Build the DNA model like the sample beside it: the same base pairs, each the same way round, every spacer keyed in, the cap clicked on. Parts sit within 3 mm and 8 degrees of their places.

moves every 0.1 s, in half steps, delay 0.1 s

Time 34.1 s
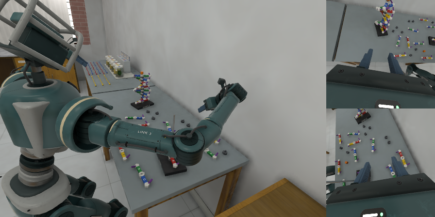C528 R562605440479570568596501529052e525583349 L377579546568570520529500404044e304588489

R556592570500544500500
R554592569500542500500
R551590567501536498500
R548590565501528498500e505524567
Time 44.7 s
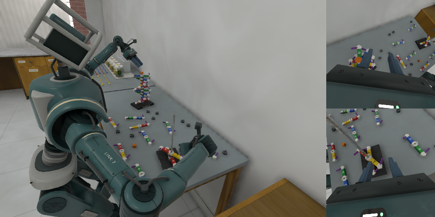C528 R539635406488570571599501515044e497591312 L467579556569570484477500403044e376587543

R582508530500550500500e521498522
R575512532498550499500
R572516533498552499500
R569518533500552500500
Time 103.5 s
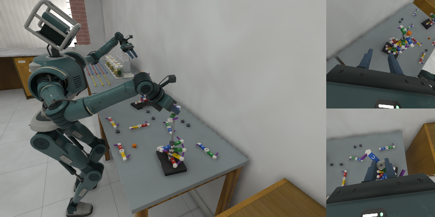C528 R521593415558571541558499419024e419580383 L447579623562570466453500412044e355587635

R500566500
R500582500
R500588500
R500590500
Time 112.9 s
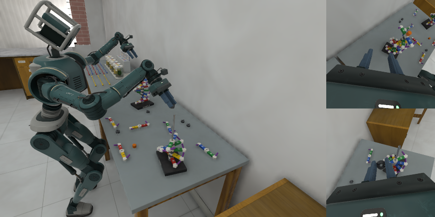C528 R520593431560570460446499416024e438582404 L447579623562570466453500412044e355587635

R510478468498508499500
R504490483
hold
hold
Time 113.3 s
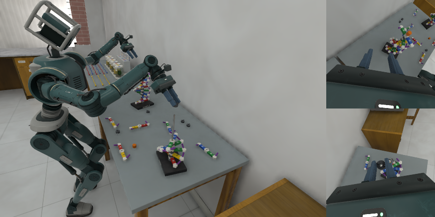C528 R522587423557569456440499420024e438579404 L447579623562570466453500412044e355587635

hold
hold
R498500482500502500500
R496502461502506501500
R494512452502508501500
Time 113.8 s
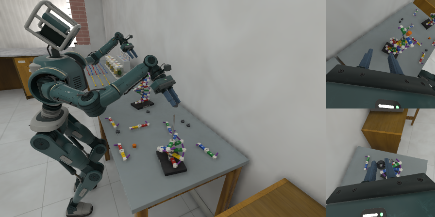C528 R522587422557569456440499420024e438579404 L447579624562570466453500412044e355587635

R494520459499506502500
R495522475
R498522492500502500500
R501522498
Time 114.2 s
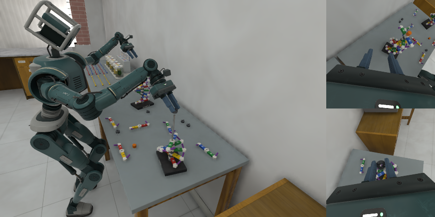C528 R521591414554570453436498423024e435581399 L447579623562570466453500412044e355587635

R500526500
R500542500
R502564501e489518488
R500576500
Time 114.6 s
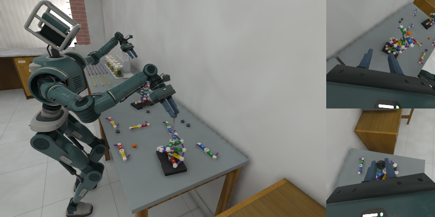C528 R521597413554570453436498423024e434583398 L447579623562570466453500412044e355587635

R499582502
R500586500
R500584500
R500570500
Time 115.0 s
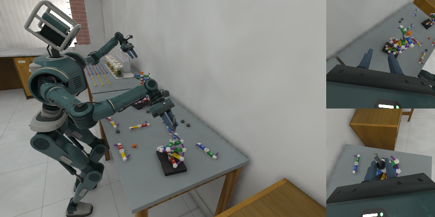C528 R521617413554570453436498423024e431591396 L447579623562570466453500412044e355587635

R499554502
R499534502
R500520500
R500510500
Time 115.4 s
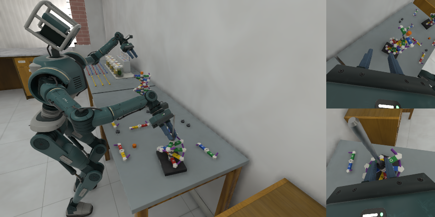C528 R520627413554570453436498423024e430594396 L447579623562570466453500412044e355587635

hold
hold
R500502500500500500520
hold
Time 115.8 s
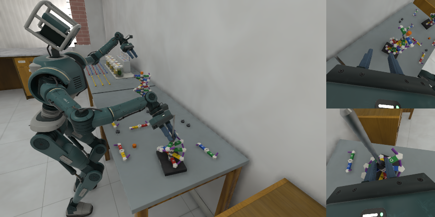C528 R520628413555569453436498423027e430594396 L447579623562570466453500412044e355587635

R500500500
hold
hold
hold
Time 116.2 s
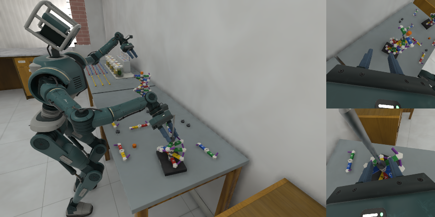C528 R520628414555570453436498423044e430594395 L447579623562570466453500412044e355587635

R493492507
R480482518
R463478533500490500500
R445484547500476500500
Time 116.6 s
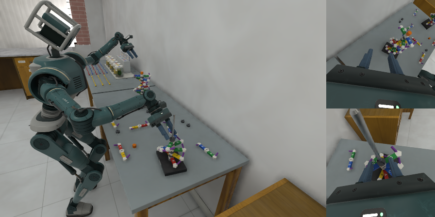C528 R516625417556570455438498421044e429593394 L447579624562570466453500412044e355587635

R438494555500462500500
R441502554500452500500
R449510550502448501500
R455514544502446501500
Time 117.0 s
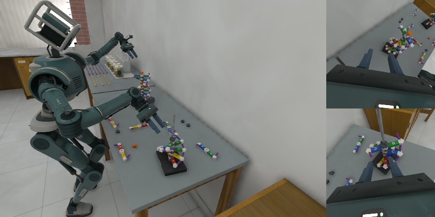C528 R503625429567570476467499406044e419592385 L447579623562570466452500412044e355587635

R458514539500446500500
R462512534500446500500
R466512532500446500500
R470512530502446501500
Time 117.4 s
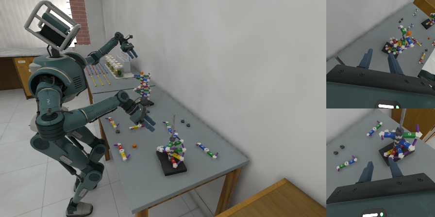C528 R495628436571570504507499400044e408589377 L447579623562570466453500412044e355587635

R471512528501448503500
R471512528500448500500
R472512527500446500500
R473510525500446500500
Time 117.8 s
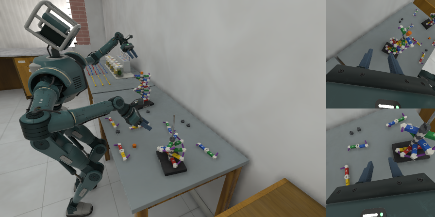C528 R488630443563571532545500411044e400585373 L447579623562570466453500412044e355587635

R474508523500446500500
R474510523500446500500
R474510523500448500500
R474508523500446500500
